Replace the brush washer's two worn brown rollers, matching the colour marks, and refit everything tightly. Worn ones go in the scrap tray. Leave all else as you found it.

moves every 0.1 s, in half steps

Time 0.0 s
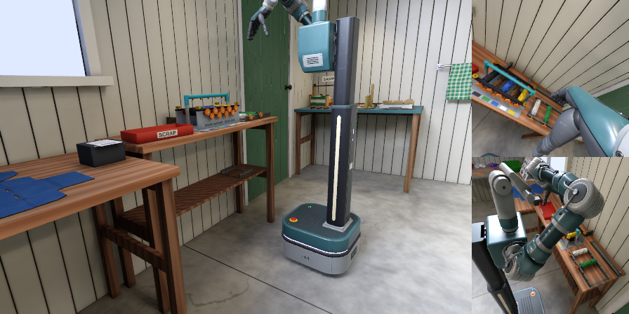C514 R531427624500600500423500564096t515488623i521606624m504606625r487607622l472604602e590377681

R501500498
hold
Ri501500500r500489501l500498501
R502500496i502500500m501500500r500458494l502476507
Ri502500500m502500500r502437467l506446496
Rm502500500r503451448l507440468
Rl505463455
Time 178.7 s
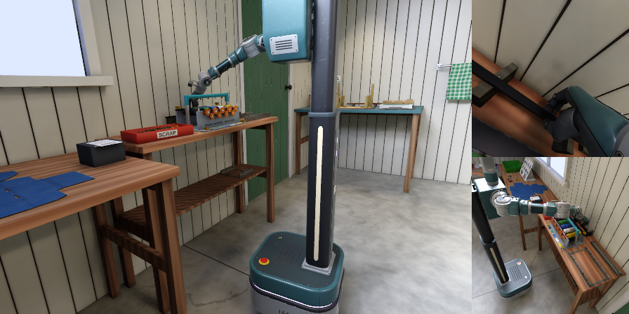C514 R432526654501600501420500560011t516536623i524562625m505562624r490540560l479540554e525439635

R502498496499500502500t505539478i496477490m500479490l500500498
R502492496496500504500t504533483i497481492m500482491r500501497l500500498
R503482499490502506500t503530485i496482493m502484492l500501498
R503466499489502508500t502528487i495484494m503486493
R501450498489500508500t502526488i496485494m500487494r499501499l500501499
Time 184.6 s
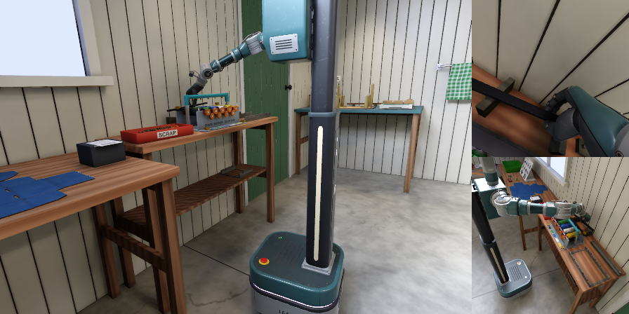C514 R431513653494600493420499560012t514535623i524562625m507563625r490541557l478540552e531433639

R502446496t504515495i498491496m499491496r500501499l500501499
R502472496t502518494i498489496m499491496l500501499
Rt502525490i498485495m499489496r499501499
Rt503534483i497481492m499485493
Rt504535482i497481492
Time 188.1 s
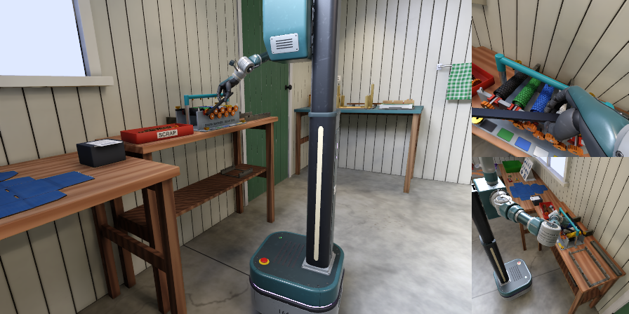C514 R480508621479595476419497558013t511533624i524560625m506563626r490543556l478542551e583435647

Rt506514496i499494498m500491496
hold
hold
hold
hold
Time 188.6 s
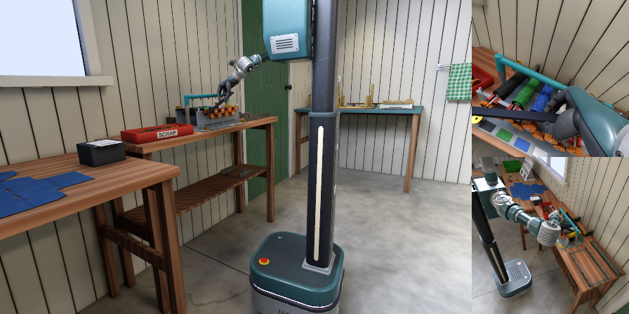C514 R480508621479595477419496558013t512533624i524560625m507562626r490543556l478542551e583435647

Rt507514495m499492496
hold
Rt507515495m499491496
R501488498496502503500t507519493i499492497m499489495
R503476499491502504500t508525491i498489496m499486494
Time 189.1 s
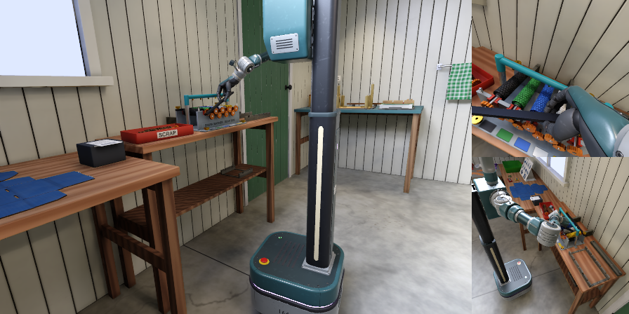C514 R480508621479595476419496558013t513533624i524560625m506562626r490543556l478542551e583435647

R501468503487506507500t508526490i498488496
R498468504487510512500m499486493
R493478505495518513500t507524491i498489496
R488490505504522515500t505522492m500489495
R488504505505522512500t505520493i498490497m500490495
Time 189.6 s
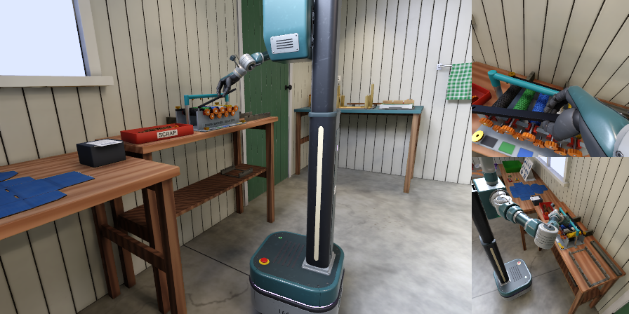C514 R478502623467591474426492567013t514534624i524560625m506562626r490543556l478542551e587436647

R489512504504516509500t507519493i498492497
R493522501t507517494
R496526500t502515495i499495498m500491495
R497528501t500516494i499494498m500489495
R498526499t500520493i499492497m500487494e488506501
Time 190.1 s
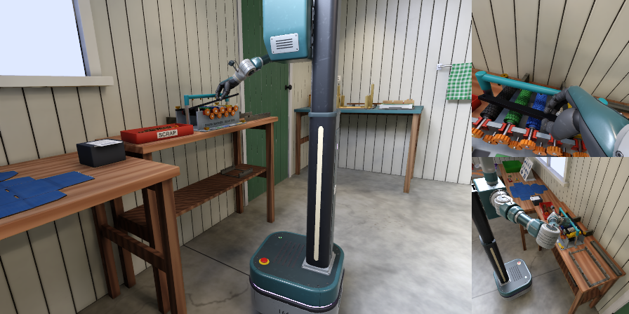C514 R476508624461590478431488572010t518535624i523559625m506562625r490543556l478542551e583439647

R501518498e495500502
hold
Rt500518493i498493498m500488494
Rt499516494i499495498m500490495
Rt499514495i499495499
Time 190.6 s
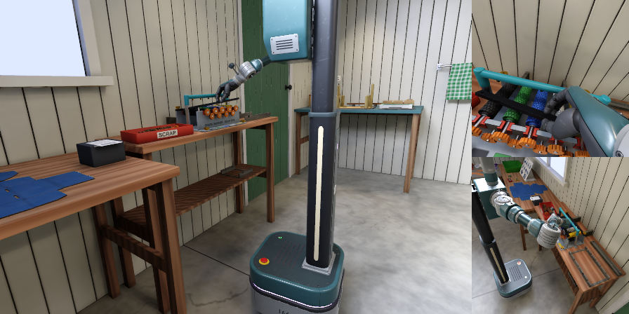C514 R476510625461589478431488572010t517535624i524559625m506562626r490543556l478542551e582439647

Rt499513496i499496499
R499498497t499512496
R498498499t499511496i499497499m500491496
Rt499510496i500498499m500492496
Rt499509497i500499500
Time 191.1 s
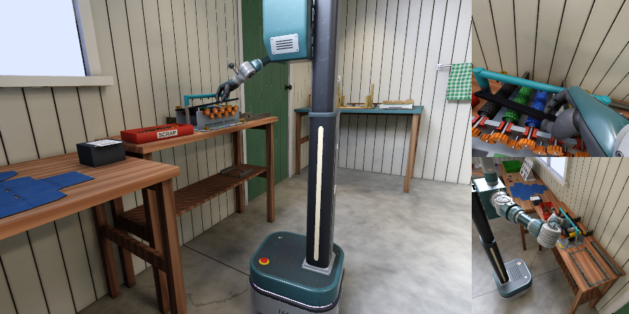C514 R476510625461590478431488572011t516534624i523559625m507562626r490543556l478542551e582439647

Rt499511497m499491496
Rt499516495i499497499m499489495
R502498496502500501500t499516494m499488494
R501494498504496502500t499515495i499496499
R499490497504492504500t499514495m500489495e520512497
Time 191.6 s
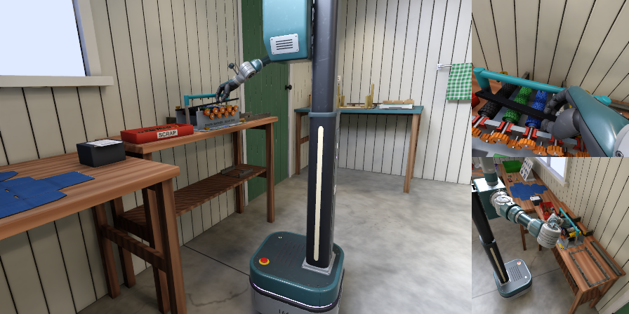C514 R476510625461590479431487571010t516535624i523559625m506562625r490543556l478542551e582439647

R499492497506490505500i500497499e530532493
R501498498506488505500t499513496e537546489
R503498499507488508500t499512496i500498499m499490495e540548487
R502498501509488509500t499511496e537546485
R503498499509488509500e533544483
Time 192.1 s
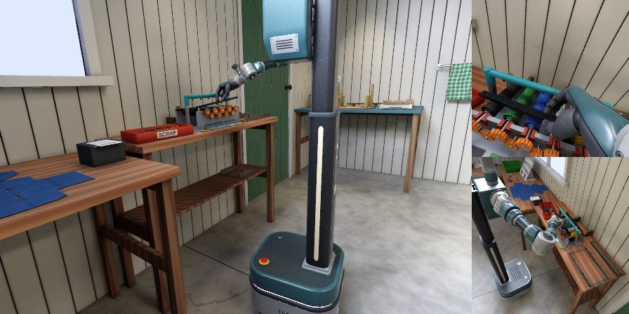C514 R475509625458588479425479562011t516534624i524559625m506562625r490543556l478542551e590449645

R501498498507488508500t499513496e528536485
R501502498505490507500t499516494i499496499m500489495e522530487
R500504500504492506500t499518494m500488495e515526488
R501512498503496504500e513526488
R501516498t499517494e508528488
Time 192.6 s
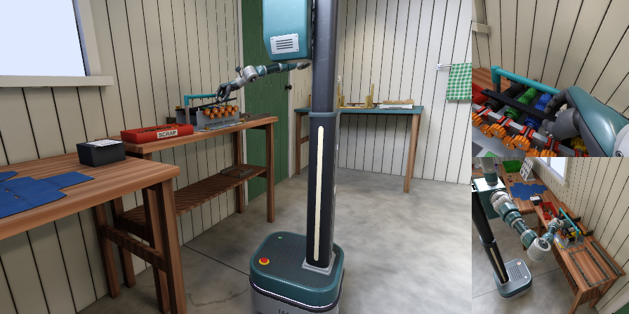C514 R475511625455587479421473555010t516535624i523559625m506562625r490543556l478542551e595458641

R499520497503500499500t498515495m499489495e503528490
R499516497t498513495i500497499m499490495e502522492
R501508498503500499500t498511497i500498500m500491496
R502500496t498510497i500499500
hold
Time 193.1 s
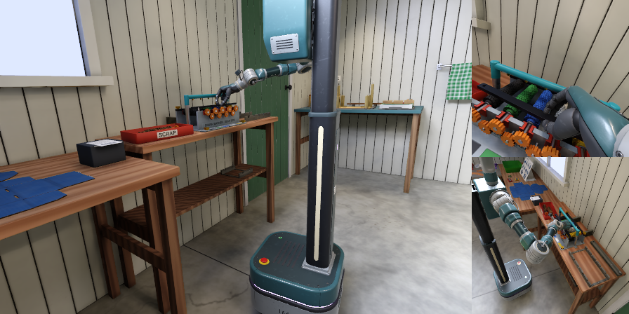C514 R475514626456587481421472555011t515534624i524559625m506562625r490543556l478542551e596462639

Rt498508498m500493497
Rt498506498i500500499m499494497
Rt498505498i500501500m500495498
Rt499502499i500500501m500498499
Rt501500500i500500501m501500500
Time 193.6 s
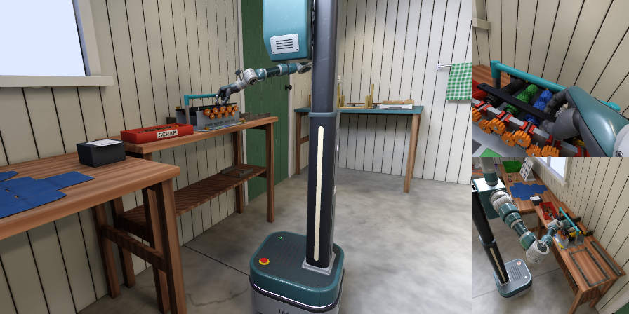C514 R475514625456588481421472555012t515534624i524559625m507562626r490543556l478542551e596462639

Rt500499500i500501500m500501500
Rt500498500i500503500m500502500
Rt500498500i500504500m500502500
Rt500495500i500506500m500504500r500499501l500500501
Ri500506500m500503500r500498503l500499504
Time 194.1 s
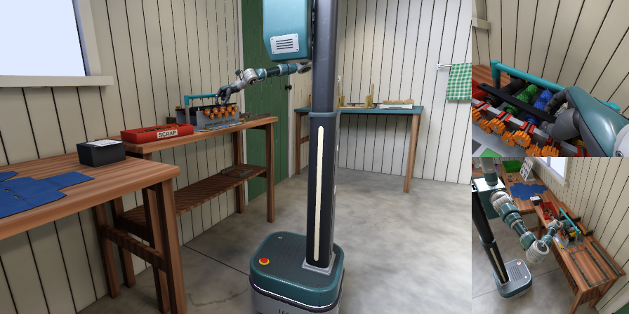C514 R475514625456588481421472555019t515530624i524563625m507566626r490543556l478542551e596462639

Ri500504500m500501500r501497504l500499503
Ri500501500r500498506l501498505
Rr500500504l501500503
R496496494504502496500r500500503l500501503
R494494490509506491500r500500502l500500502
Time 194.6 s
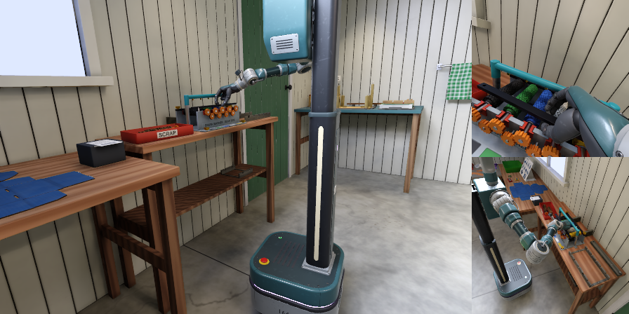C514 R475514625457588482421472555024t515527624i524566625m507567626r490541563l478540557e595463640

R488490485515510483500r500500502
R485488481520512479500r500500502
R481490479522512475500r500500502l501500501
R480496481522514473500m499501499
R480500481520514474500l501499501
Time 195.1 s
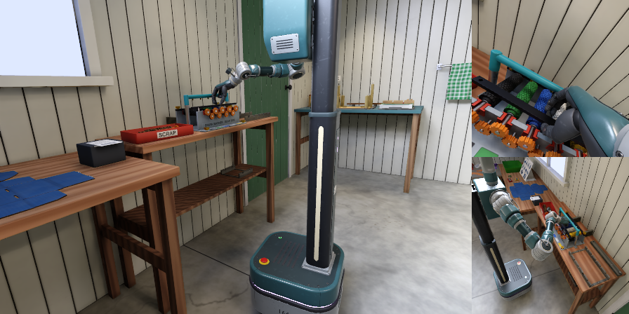C514 R472512622473596500422478559023t515527624i524566625m506565625r490540566l479540559e582471639

R482504482517514475500m500502500
R485508486513510479500e438518493
R489510490509506487500m501504501e457500501
R495506497504502493500e479490505
R498500499502502496500m501504501
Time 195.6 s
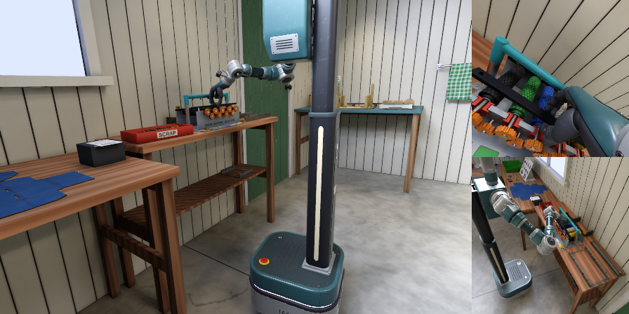C514 R470514619488599511424484563023t515527624i524566625m506565625r490540566l479539560e569476638

R500498500
Rm500504501
hold
Re499478511
R498498499m500503500e493454523
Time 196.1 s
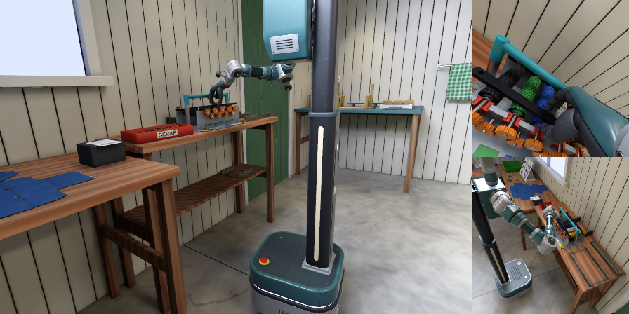C514 R470514619489599512424484563024t515527624i524566625m506567626r490540566l479539560e568474638

R498498499e488442528
Re487442525
R499498497498498499500e486440522
Re487440521
Re485442517
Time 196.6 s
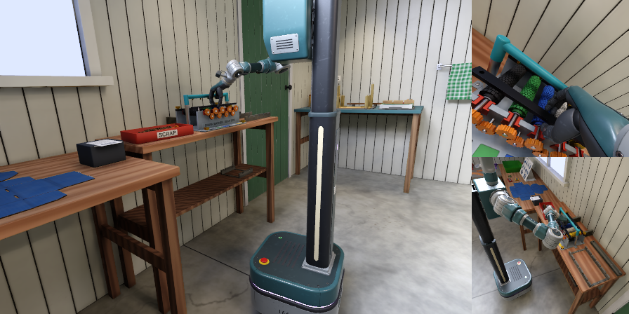C514 R470514619489599512424484563024t515527624i524566625m506567625r490540566l479539560e564460644

R499500497m500502500e484444514
Re483446512
Rm500501500e482448509
Re479448505
Re479444505
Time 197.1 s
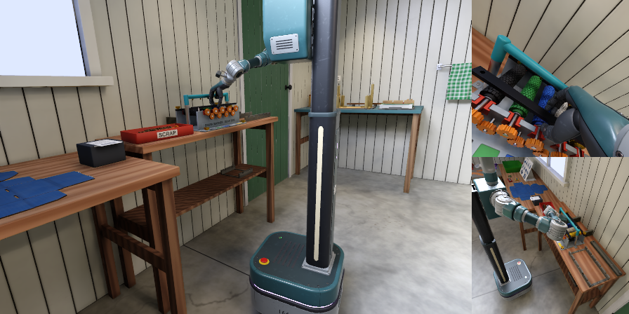C514 R470514619488599512424483563025t515527624i524566625m506567625r490540566l479539560e558447646

R501500498498500499500e478438504
Rm500501501e475438501
R502500496m500500501
hold
hold
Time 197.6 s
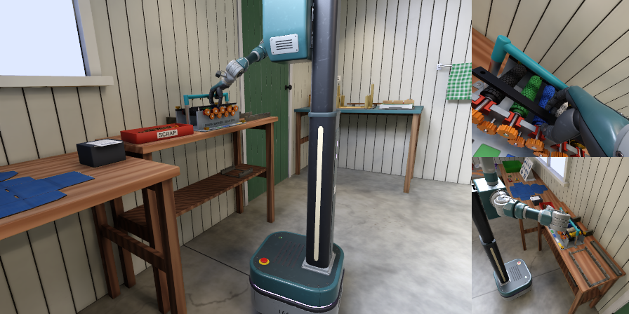C514 R470514619488599512424484563025t515527624i524566625m506568626r490540566l479539560e553437646

Rm500499499
Re467434490
hold
hold
Rt500501500
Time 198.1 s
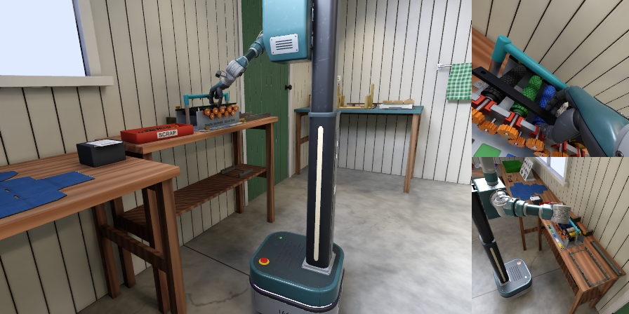C514 R470514619488599512424484563024t515527624i524566625m506566625r490540566l479539560e548428645

R503500499t500504499i500499500m500499500
Rt501516495i499493498m500493497r500500498l500500498e509508505
R501502498501500498500t503530488i498485495m499486494r500500497l500500497
Rt504534483i497482493m499483492r500500497
R501494498t504532484i497483494r500500497l500500497e510508503
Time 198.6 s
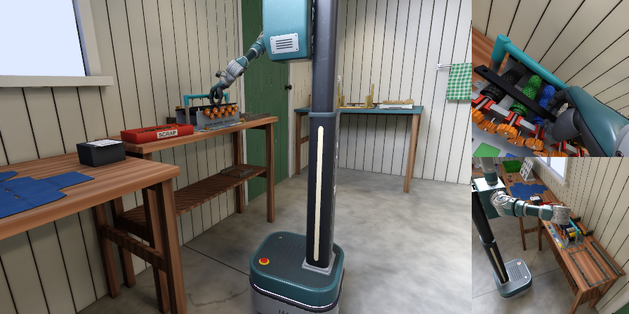C514 R470514619489599512424484563012t516536622i523563624m506563624r490540564l479539557e549429645

R502482496t504532483i498482493m500483492r500500497e523512507
R504474496500494500500t504533483i498481493m500482492r500500497l501501498e529510505
R505478489500484500500t504535482i498480493m499481492r500500497l501501498e530498506
R505484489502478501500t505536481m498481491l500501498e531498505
R505492489501478503500t505537479i497480492m498481490r500501498l500501498e531504505
